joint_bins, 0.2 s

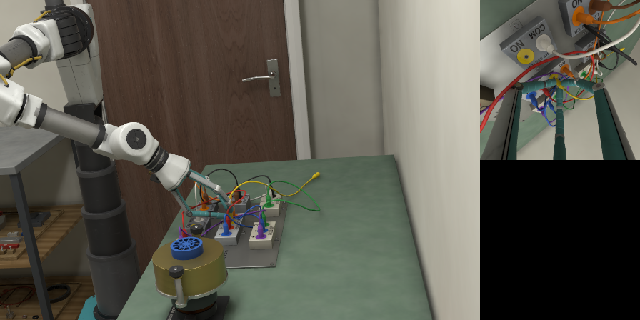R joints 94 110 -135 124 41 -16 21, 424 -491 60, 67 18 -73, 67 29 68, 11, tips 0 -15 200, 9 4 198, -9 4 198. Torso joints 458. Base. Camera 516 -1955 664, -3 95 -31, 99 0 -11

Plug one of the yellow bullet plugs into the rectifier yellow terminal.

129 128 126 128 126 128 129 0 128 128 128 128 128 128 128 128 128 128 128 128 128
